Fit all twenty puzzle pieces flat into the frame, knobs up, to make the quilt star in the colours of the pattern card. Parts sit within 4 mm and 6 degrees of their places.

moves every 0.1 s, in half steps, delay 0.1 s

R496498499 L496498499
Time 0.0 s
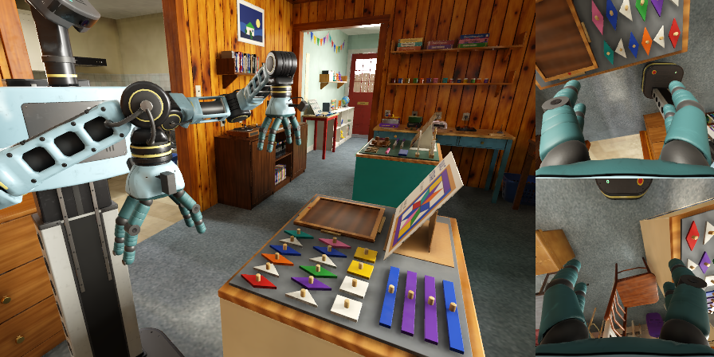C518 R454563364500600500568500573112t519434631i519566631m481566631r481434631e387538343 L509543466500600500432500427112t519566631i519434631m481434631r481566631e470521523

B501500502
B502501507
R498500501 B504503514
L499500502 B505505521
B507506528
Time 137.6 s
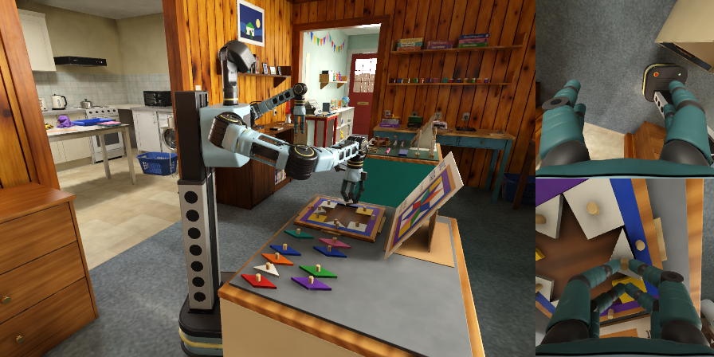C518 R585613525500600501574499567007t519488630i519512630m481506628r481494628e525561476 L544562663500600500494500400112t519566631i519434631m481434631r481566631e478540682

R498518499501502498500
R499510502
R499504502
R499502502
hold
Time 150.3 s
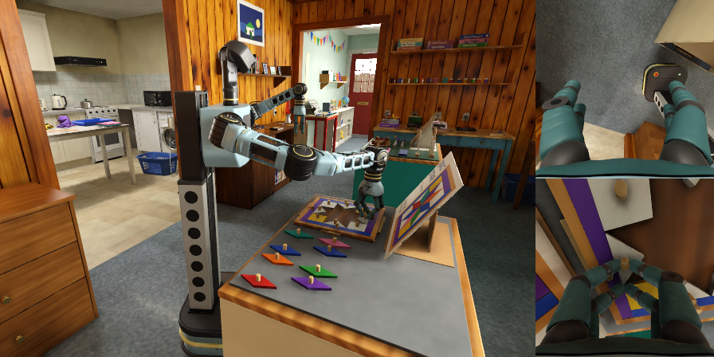C518 R595617502499600500426500567007t519489630i519512631m481506628r481494628e524559472 L544562663500600500494500400112t519566631i519434631m481434631r481566631e478540682

Rt500502500i500497499m500499500r500501500
Rt500499500i500501500m500501500r500499500
Rt500497500i500503500m500503500r500497500
Rt500495500i500505500m500505500r500495500
hold
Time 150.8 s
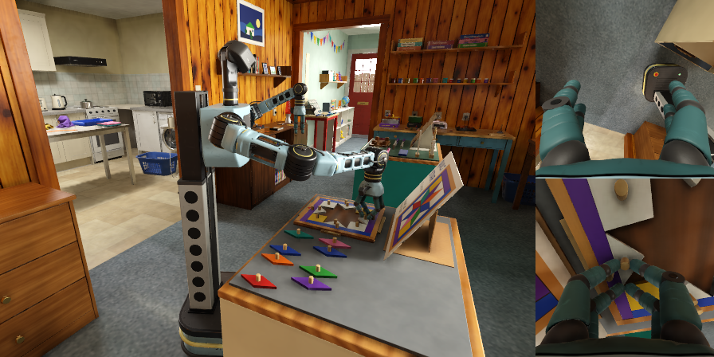C518 R595617502499600500426500567013t519486631i519515631m481509628r481491628e524559472 L544562663500600500494500400112t519566631i519434631m481434631r481566631e478540682

Rt500497500m500505501r500495501
Rt500498500m500505502r500495502
Ri500501500m500505502r500495502
Rt500499500m500505502r500495502
Rt500499500
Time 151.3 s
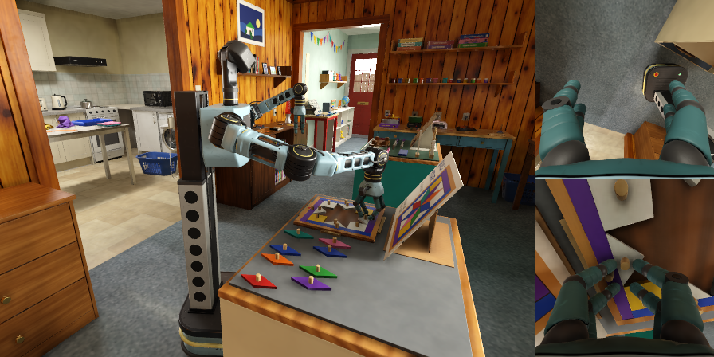C518 R595617502499600500426500567020t519482631i519518631m481516630r481484630e524559472 L544562663500600500494500400112t519566631i519434631m481434631r481566631e478540682

hold
hold
R494474492m500501500r500499500
R485454481500502500500
R466450453500508500500e478484440
R445464422500512500500e458490413
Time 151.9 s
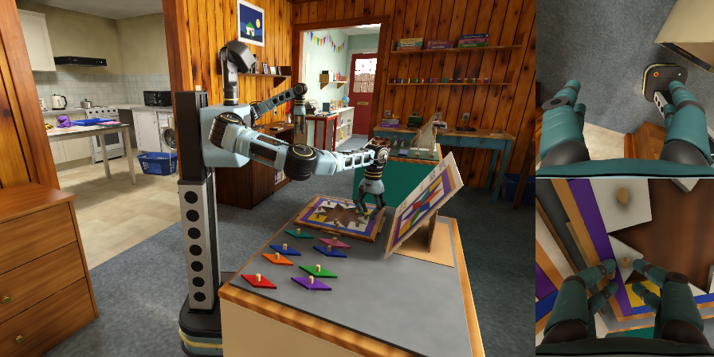C518 R593612500500600500426500568021t519481631i519518631m481518631r481482631e522558467 L544562663500600500494500400112t519566631i519434631m481434631r481566631e478540682

R431480401500516500500
R427490394502516501500
R425498393501518502500
R425500393501518502500
R425500393499518502500
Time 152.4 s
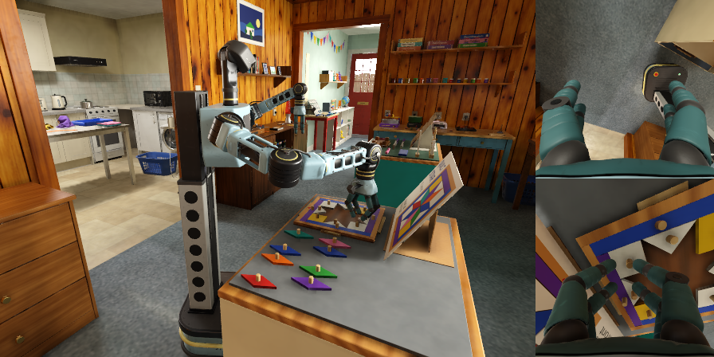C518 R578609478501600500436500576021t519481631i519518631m481518631r481482631e506557445 L544562663500600500494500400112t519566631i519434631m481434631r481566631e478540682

R425500393499518502500
R425500393499518502500
R425500393501518502500
R425500393501518502500
R425500393499516502500
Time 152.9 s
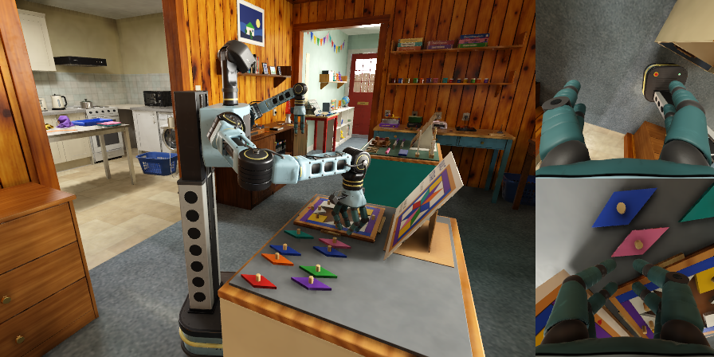C518 R561609454501600500447500585021t519481631i519518631m481518631r481482631e485551432 L544562663500600500494500400112t519566631i519434631m481434631r481566631e478540682

R426500395499516502500
R427500398500516500500
R433500406500516500500
R441502416499514502500
R452508434499512502500
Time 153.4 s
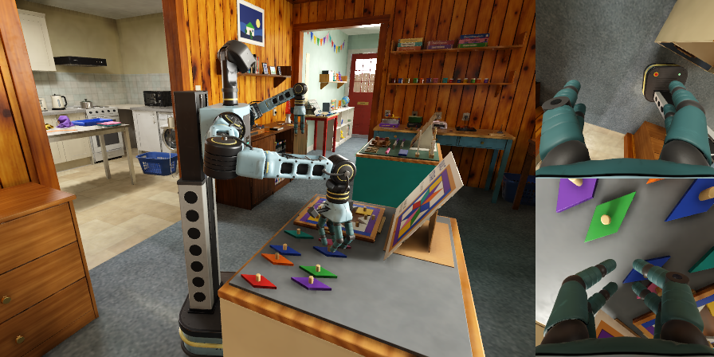C518 R544609432501600500458500591021t519481631i519518631m481518631r481482631e467542428 L544562663500600500494500400112t519566631i519434631m481434631r481566631e478540682

R464510452500508500500
R479508473500506500500
hold
R497500497
hold
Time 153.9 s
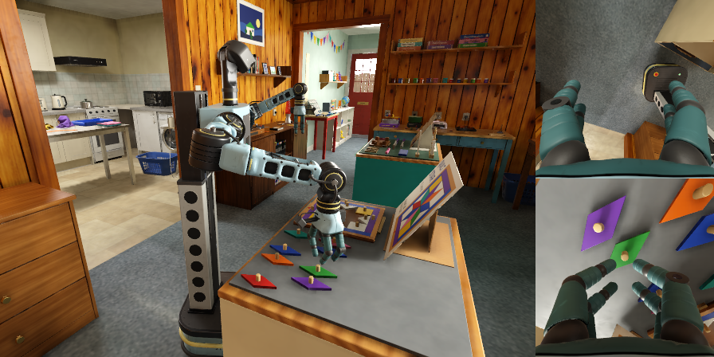C518 R538611423500600501464500593021t519481631i519518631m481518631r481482631e464539427 L544562663500600500494500400112t519566631i519434631m481434631r481566631e478540682

hold
hold
hold
hold
R499500504
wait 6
R498516499
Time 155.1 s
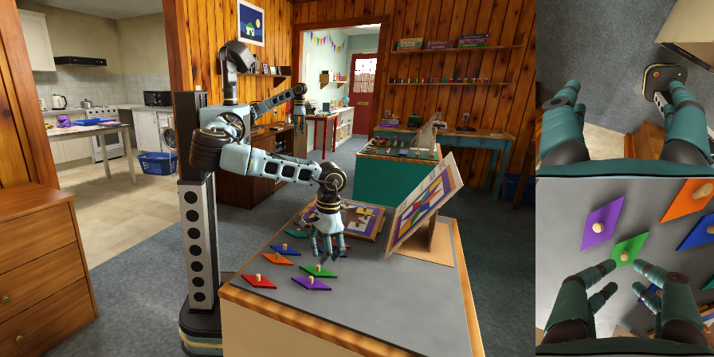C518 R539611424500600500464500593021t519481631i519518631m481518631r481482631e464539427 L544562663500600500494500400112t519566631i519434631m481434631r481566631e478540682

R498534499500498500500t500505500i500495500m500495500r500505500
R498542499
R500536500t500505500
R498520499498500499500
R498508501t500503499i500495498m500495498r500505498
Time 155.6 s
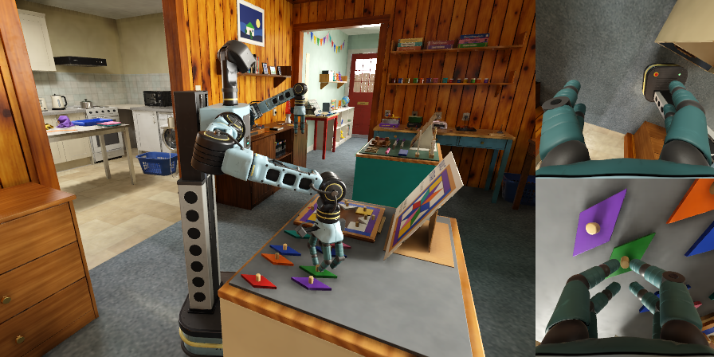C518 R539618424500600500463500593011t519487631i519514631m481514631r481486631e466541427 L544562663500600500494500400112t519566631i519434631m481434631r481566631e478540682

Rt500507497i500490496m500490496r500510496
Rt500509497i500487495m500487495r500513495
R498500499t500508497
hold
hold
R498496501
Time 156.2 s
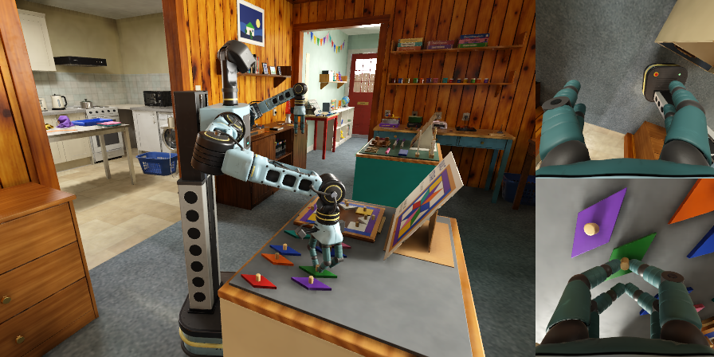C518 R539619424500600500463500593007t519489630i519512630m481506628r481494628e465541427 L544562663500600500494500400112t519566631i519434631m481434631r481566631e478540682

R499476504
R501454511500496500500
R510442538500484500500
R519444570500472500500
R526460597500464500500
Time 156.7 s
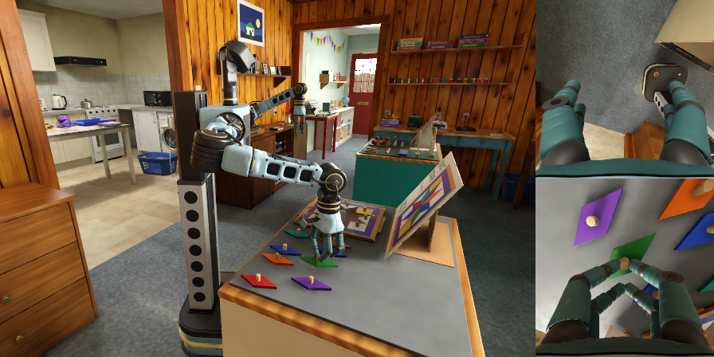C518 R540610430500600500455500589007t519489630i519512630m481506628r481494628e465540427 L544562663500600500494500400112t519566631i519434631m481434631r481566631e478540682

R527478608500458500500
R529490610502456501500
R529496610502456501500
R529498610502456501500e562534516
R528498612501456498500e565528519
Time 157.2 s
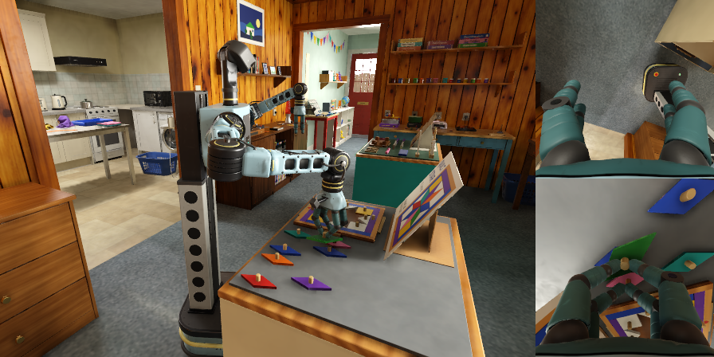C518 R548607455500600500428500569007t519489630i519512630m481506628r481494628e476547429 L544562663500600500494500400112t519566631i519434631m481434631r481566631e478539682

R526500612501456498500
R527500610501456498500
R525500609502458501500
R525498609502458501500
R527498608502456501500
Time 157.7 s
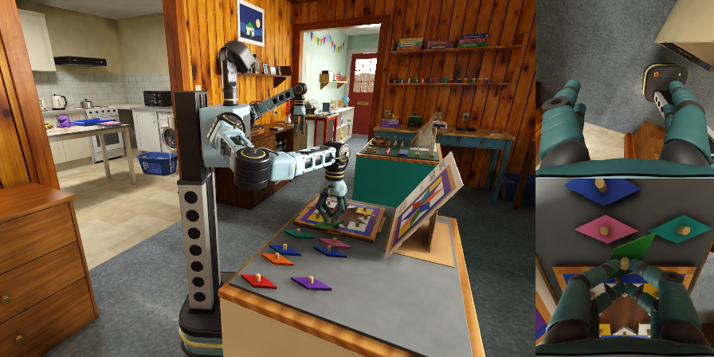C518 R555607480500600500409500540007t519489630i519512630m481506628r481494628e493554436 L544562663500600500494500400112t519566631i519434631m481434631r481566631e478540682

R526500605501456498500
R523502602501458498500
R521504593501462498500
R517512571500472500500
R511518547500480500500
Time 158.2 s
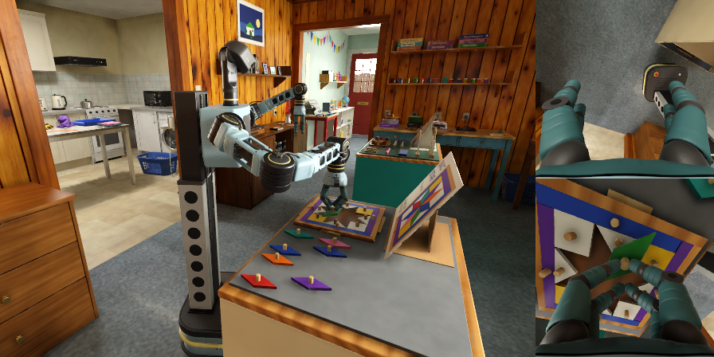C518 R561608502500600499401500510007t519489630i519512630m481506628r481494628e508560448 L544562663500600500494500400112t519566631i519434631m481434631r481566631e478540682

R504514522
hold
hold
R499500498502500499500
hold
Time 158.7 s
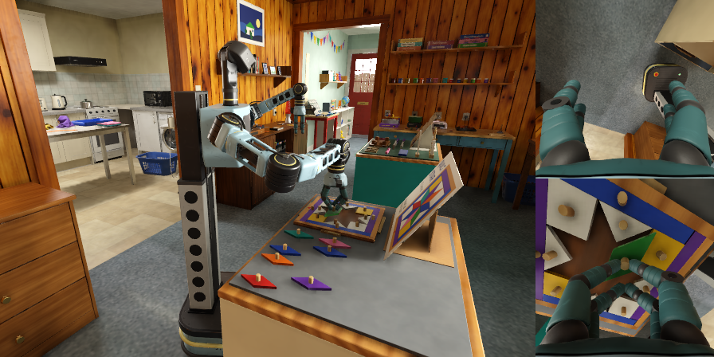C518 R562610505500600500400500506007t519489630i519512630m481506628r481494628e509561450 L544562663500600500494500400112t519566631i519434631m481434631r481566631e478540682

hold
R498498499
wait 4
R497500497
hold
hold
R499498498
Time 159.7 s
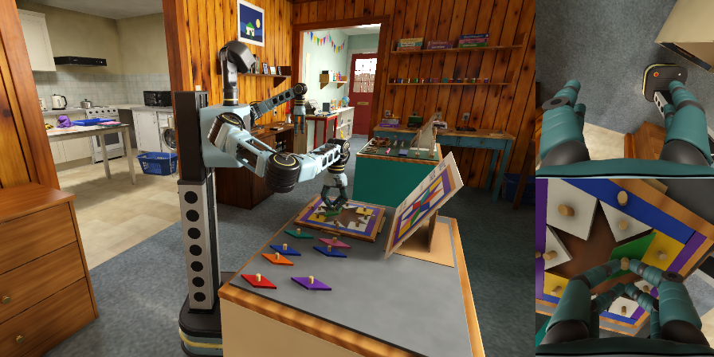C518 R562610505500600500400500506007t519489630i519512630m481506628r481494628e509561450 L544562663500600500494500400112t519566631i519434631m481434631r481566631e478540682

hold
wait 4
R500516500498502499500
R499532502498502501500
R499536502
R498528499
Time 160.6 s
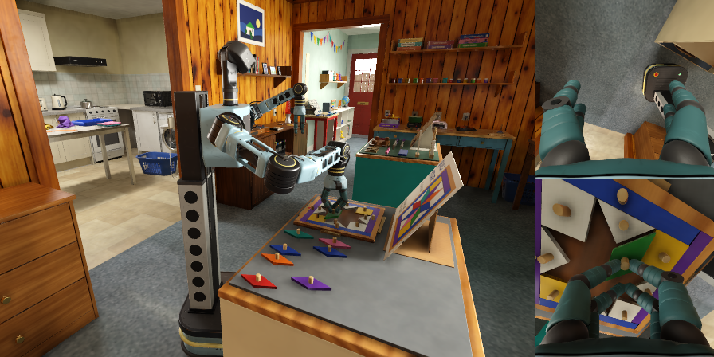C518 R562614506499600499400499506007t519489630i519512630m481506628r481494628e509562451 L544562663500600500494500400112t519566631i519434631m481434631r481566631e478540682

R497518497
R495510494
R493506494
R493504494
hold
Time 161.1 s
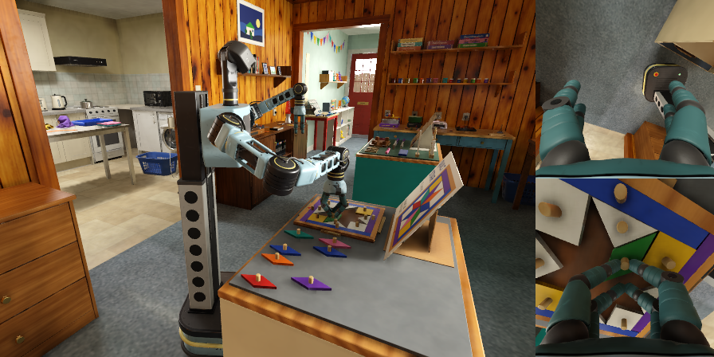C518 R562617505499600499400499506007t519489630i519512630m481506628r481494628e508563450 L544562663500600500494500400112t519566631i519434631m481434631r481566631e478540682

R497502497t500505498i500491496m500496498r500504498
Rt500502499i500497499m500499499r500501499
Rt500499500i500501500m500501500r500499500
Rt500497500i500503500m500503500r500497500
Rt500495500i500505500m500505500r500495500
hold
Rm500505501r500495501
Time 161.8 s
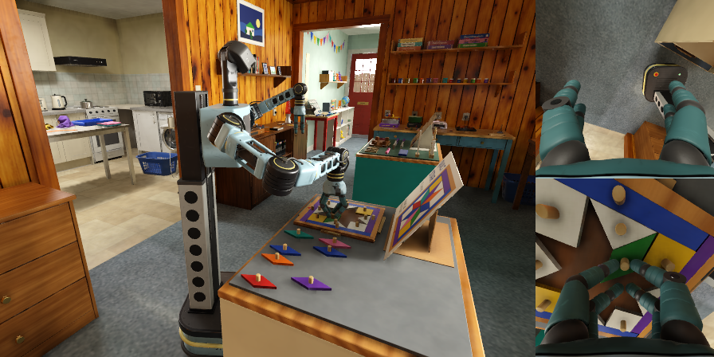C518 R561617505499600499400499506016t519484630i519516630m481511628r481489628e508563450 L544562663500600500494500400112t519566631i519434631m481434631r481566631e478540682

Rm500506502r500495502
Rt500499500m500506502r500494502
Ri500501501
Rt500499501m500503501
Rr500498501
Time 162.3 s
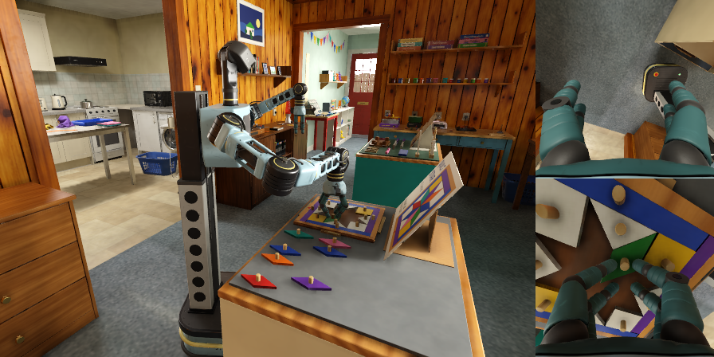C518 R561617505499600499400499506021t519482631i519518631m481518631r481482631e508563450 L544562663500600500494500400112t519566631i519434631m481434631r481566631e478540682

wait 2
R493476494
R485454485500502500500m500501500
R464450460500504500500
R440464433500506500500
R424480416500508500500
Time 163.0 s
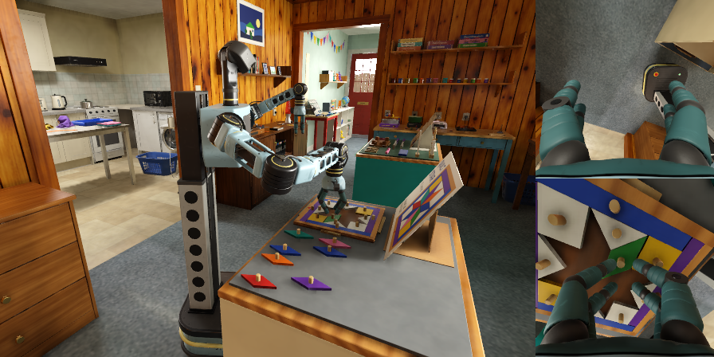C518 R557611501500600499400500508021t519482631i519518631m481518631r481482631e503560444 L544562663500600500494500400112t519566631i519434631m481434631r481566631e478540682

R418490408502508501500
R417496405502508501500
R417500405499508502500
R416500407499510502500
R416500407499510502500
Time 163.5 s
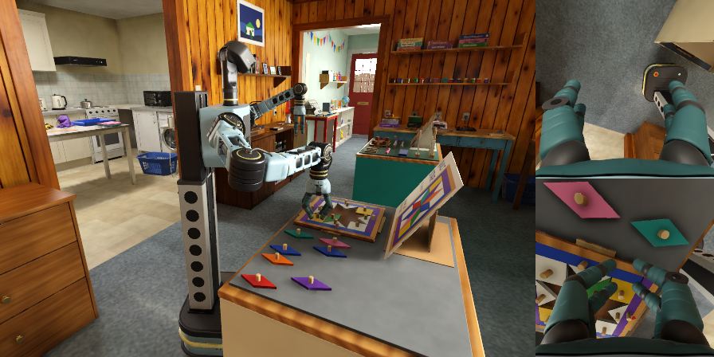C518 R539609480501600500401501514021t519482631i519518631m481519631r481482631e478549430 L544562663500600500494500400112t519566631i519434631m481434631r481566631e478540682

R416500407499508502500
R418500408499508502500
R424502416501508502500
R434502427502508501500e413438512
R448506443
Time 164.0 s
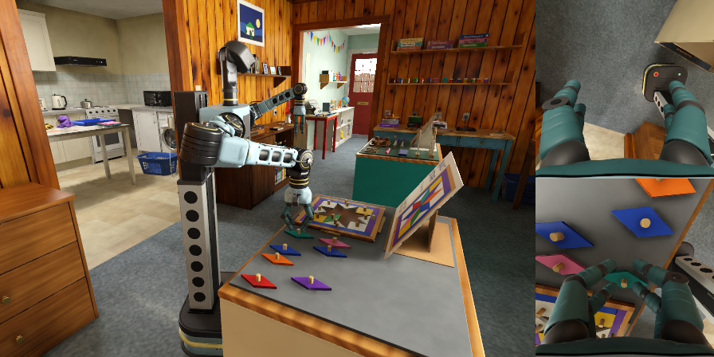C518 R521609460500600500402500521021t519482631i519518631m481519631r481482631e453531429 L544562663500600500494500400112t519566631i519434631m481434631r481566631e478539682

R462510458500504500500
R478510475
R489504488
hold
hold
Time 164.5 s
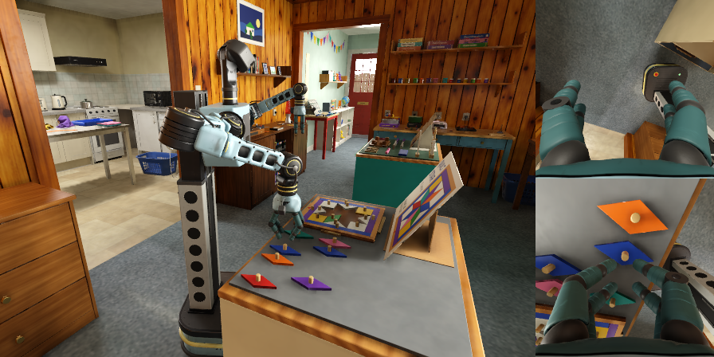C518 R514611453500600501403500523021t519482631i519518631m481519631r481482631e447527430 L544562663500600500494500400112t519566631i519434631m481434631r481566631e478539682

hold
hold
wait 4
R499518502
R499534502t500506500i500494500m500495500r500505500
R498542499
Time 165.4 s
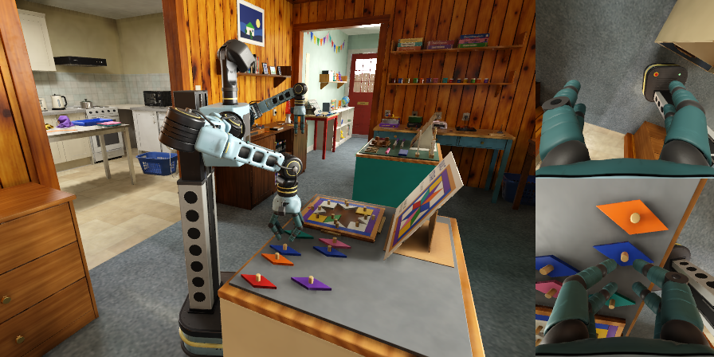C518 R514614454500600500403500523019t519483631i519518631m481518631r481482631e448528430 L544562663500600500494500400112t519566631i519434631m481434631r481566631e478539682

R498536499t500506500i500494500r500505500
R498522499i500496500m500495500r500504500
Rt500504498i500495498m500496499r500505498
Rt500507497i500490496m500492497r500509496
Rt500509496i500487494m500490495r500511495
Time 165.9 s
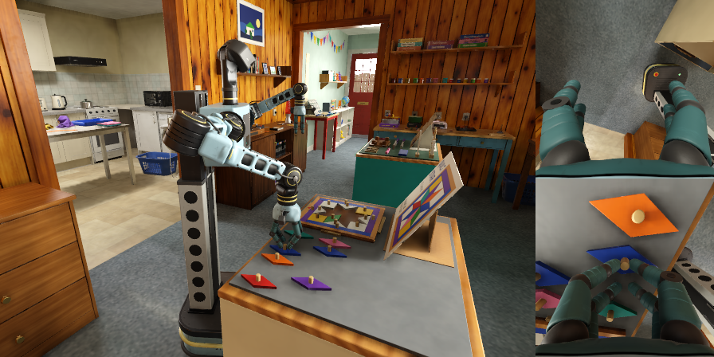C518 R514619454500600500403500523008t519488631i519512631m481510630r481490630e450529429 L544562663500600500494500400112t519566631i519434631m481434631r481566631e478539682

Ri500487494
R498500499i500486494m500493497r500507497
Rt500509497
R498496499m500494498
R501476502
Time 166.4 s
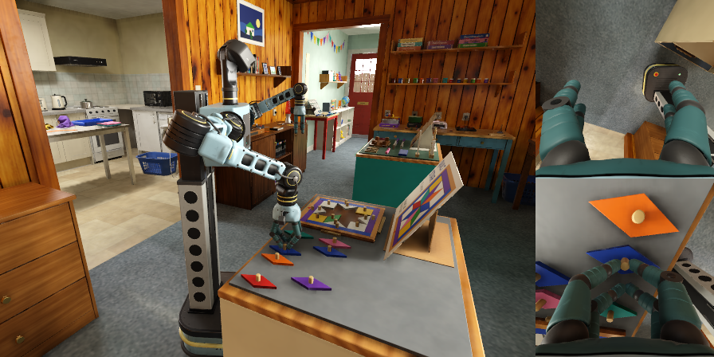C518 R514619453500600500403500523007t519489631i519512631m481507628r481495628e450529429 L544562663500600500494500400112t519566631i519434631m481434631r481566631e478539682

R507454506500504500500
R529444523500516500500
R551448540500530500500
R570462552500538500500
R578478556500542500500
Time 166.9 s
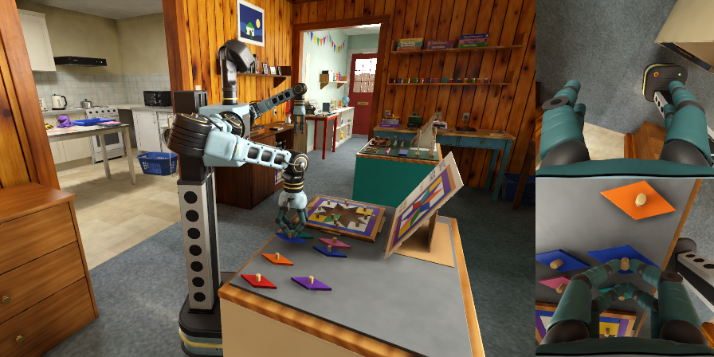C518 R522608459500600500407500538007t519489631i519512631m481507629r481494628e456533428 L544562663500600500494500400112t519566631i519434631m481434631r481566631e478539682

R579490558500544500500
R578496560500544500500
R577498558500544500500
R577498558501544498500
R578498556501544498500
